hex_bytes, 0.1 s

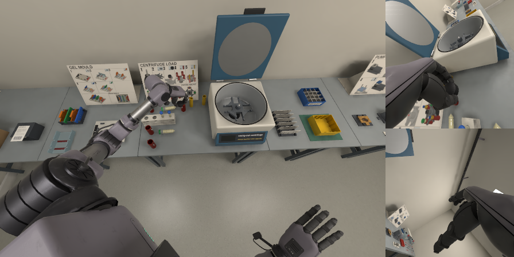R 392 538 -81, 90 24 35, 1 -83 56, 96, tips 15 -12 123, 26 105 124, 5 106 125, -16 106 122, -40 102 103. L -76 670 484, 0 100 0, -86 -1 -51, 29, tips 15 -25 124, 22 -68 125, 5 -69 125, -12 -43 56, -28 -40 51. Base. Camera 930, 0 90 43, 100 0 0

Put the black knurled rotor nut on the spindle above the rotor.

800800800800800800000800800800800800800800800800800800800800800800800800800800800800DBB8008008008008008008008008008008008008008008008BA7C07C8
